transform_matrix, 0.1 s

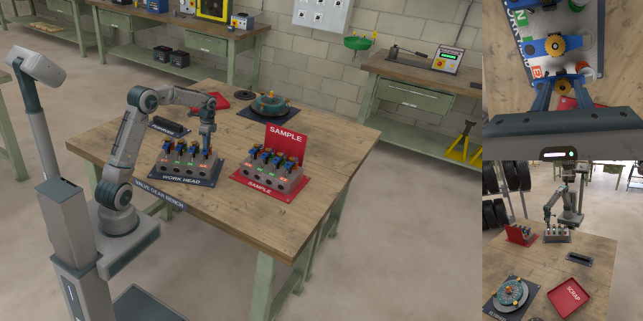R 595 -51 1132, -1 0 -100, 95 32 -1, 39. Base. Camera -642 -957 2050, 73 41 -55, 53 -85 6
matrix: -0.324 0.946 -0.009 0.595 0.946 0.324 -0.004 -0.051 -0.001 -0.010 -1.000 1.132; gripper: 0.039
base: 0.000 0.000 0.000

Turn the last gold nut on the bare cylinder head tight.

matrix: -0.365 0.931 -0.009 0.595 0.931 0.365 -0.005 -0.051 -0.001 -0.010 -1.000 1.131; gripper: 0.026
